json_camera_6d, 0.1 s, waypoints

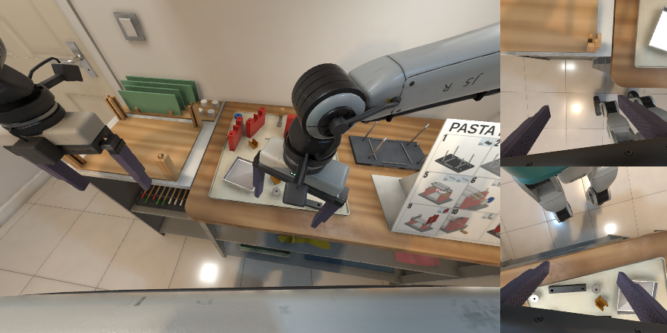R 81 88 394, 0 61 80, -86 -41 31, 128. L -296 36 377, 0 60 80, 100 -1 1, 128. Base. Camera 491, 0 -60 -80
{"right": {"position": [0.081, 0.088, 0.394], "rotation": [-0.513, 0.682, -0.521, -0.858, -0.408, 0.311], "gripper": 0.128}, "left": {"position": [-0.296, 0.036, 0.377], "rotation": [-0.016, -0.796, 0.605, 1.000, -0.014, 0.008], "gripper": 0.128}, "base": [0.000, 0.000, 0.000]}

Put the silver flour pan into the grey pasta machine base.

{"right": {"position": [0.081, 0.088, 0.393], "rotation": [-0.511, 0.684, -0.520, -0.859, -0.410, 0.306], "gripper": 0.128}, "left": {"position": [-0.296, 0.036, 0.376], "rotation": [-0.016, -0.796, 0.605, 1.000, -0.013, 0.009], "gripper": 0.128}, "base": [0.031, 0.002, 0.084]}
